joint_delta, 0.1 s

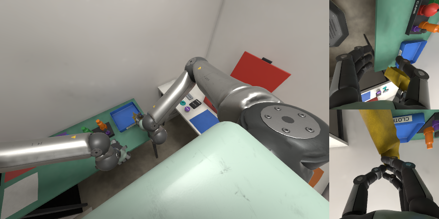R joints 75 28 -122 121 -68 -91 96, 503 -133 196, 87 0 -50, 1 100 0, 0, tips 0 -4 143, 23 2 144, 0 12 148, -23 1 144. L joints 82 18 -118 123 -67 -49 13, 407 52 148, 42 -9 -90, 91 4 42, 56, tips 0 37 145, 23 -36 147, 0 -36 146, -23 -36 146. Torso joints 871. Base. Camera 116 -40 807, 48 -32 -82, -55 -83 0

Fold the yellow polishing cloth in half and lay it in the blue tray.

R530489477508490537524501t500507496i500500500m500490497r500501500 L500500500500500500500501t500500500i500500500m500500500r500500500 B500500500
